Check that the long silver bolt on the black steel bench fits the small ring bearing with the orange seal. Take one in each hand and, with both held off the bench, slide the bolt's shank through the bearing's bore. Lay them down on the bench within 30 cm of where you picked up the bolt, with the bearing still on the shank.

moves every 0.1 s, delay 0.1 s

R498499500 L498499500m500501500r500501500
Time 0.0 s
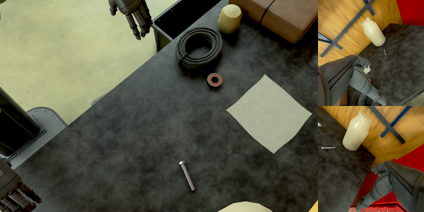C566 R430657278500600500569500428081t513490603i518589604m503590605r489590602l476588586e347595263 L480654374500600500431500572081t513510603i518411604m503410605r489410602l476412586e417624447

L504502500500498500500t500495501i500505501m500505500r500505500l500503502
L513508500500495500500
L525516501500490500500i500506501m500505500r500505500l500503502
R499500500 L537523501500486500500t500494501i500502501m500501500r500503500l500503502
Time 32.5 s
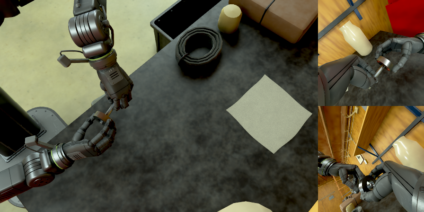C566 R464680320551498586577458453045t512508605i517565605m503566606r490561603l477561591e355699269 L471679332491599493436500577008t516469604i518447607m503451605r489456603l485469583e450646428

R502499506
R502499507
R502499507
R502499507
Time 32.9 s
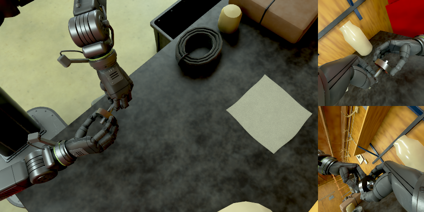C566 R465680322551498586577458453045t512508605i517565605m503566606r490561603l477561591e356699270 L471679332491599493436500577008t516469604i518447607m503451605r489456603l485469583e450646428

R501499505
Rt502526495r500496499
hold
hold
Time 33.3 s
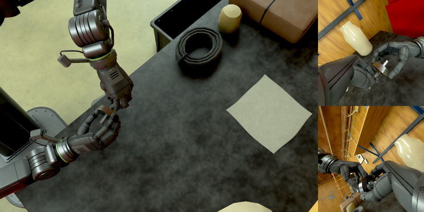C566 R467680324551498586577458453045t512508605i517565605m503566606r490561602l477561591e357699272 L471679332491599493436500577008t516469604i518447607m503451605r489456603l485469583e450646428

Rt501518498i500491499m501493499r500498499
Rt500505500i500497500m500498500r500499500
Rt500499500i500501500m500501500r500501500l500501500
Rt500499500i500501500m500501500r500502500l500502500
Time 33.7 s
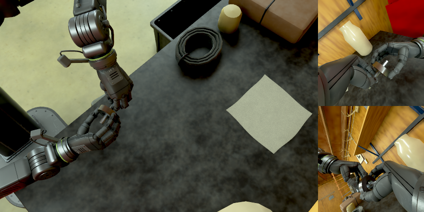C566 R467680324551498586577458453046t513507605i517565606m503566606r489560602l477561591e357699272 L471679332491599493436500577008t516469604i518447607m503451605r489456603l485469583e450646427

Rt500499500i500502500m500502500r500503500l500503500
Rt500499500i500503500m500503500r501503500l500503500
Rt500496500i500507500m500507500r501508500l500508500
Rt500492500i500512500m500511500r500515500l500516499
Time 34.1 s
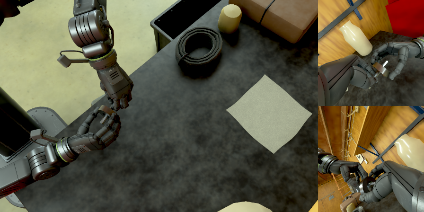C566 R467680324551498586577458453050t513505605i517567606m503568606r489563602l477563591e357700272 L471679332491599493436500577008t516469604i518447607m503451605r489456603l485469583e450646428

Ri500511500m501510500r500516500
Rt500497500
R497499499l500503499
R493498492l500502499
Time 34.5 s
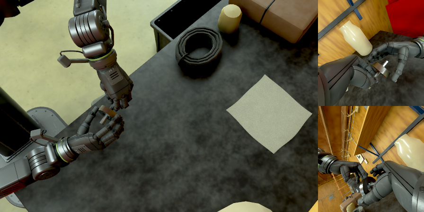C566 R467680324551498586577458453069t513497605i517580606m503579606r489580602l477579590e357699272 L471679332491599493436500577008t516469604i518447607m503451605r489456603l485469583e450646427

R488496483
R482490472
R478485465 L499499499
R476479463 L502503497498500501500
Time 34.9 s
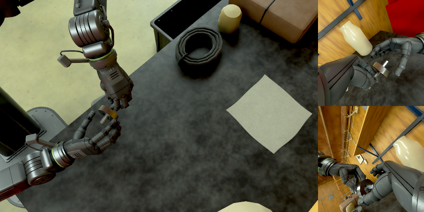C566 R464679319552498586577458453069t513498605i517580606m504580606r489581602l477579590e354699268 L471679332491599493436500577008t516469604i518447607m503451605r489456603l485469583e450646427

R477477466 L505509494497500501500
R481477472 L509517491495500502500
R485479478 L512524489493500503500
R489483485 L515530487492500504500
